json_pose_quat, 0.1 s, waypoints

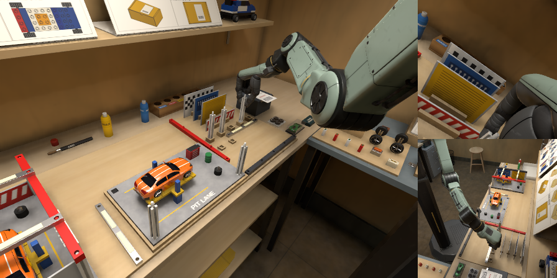R 146 -651 915, 4 -4 -100, 65 -76 6, 0, tips 19 42 148, 22 69 150, 8 52 86, -13 48 76. Base. Camera 326 148 1292, -6 -82 -57, -100 2 8
{"arm": {"position": [0.146, -0.651, 0.915], "rotation": [0.027, 0.938, 0.344, 0.011], "gripper": 0.000, "thumb": [0.019, 0.042, 0.148], "index": [0.022, 0.069, 0.150], "middle": [0.008, 0.052, 0.086], "ring": [-0.013, 0.048, 0.076]}, "base": [0.000, 0.000, 0.000]}

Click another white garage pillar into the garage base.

{"arm": {"position": [0.146, -0.650, 0.923], "rotation": [0.023, 0.939, 0.344, 0.010], "thumb": [0.021, 0.053, 0.145], "index": [0.023, 0.059, 0.147], "middle": [0.008, 0.052, 0.082], "ring": [-0.013, 0.048, 0.073]}}
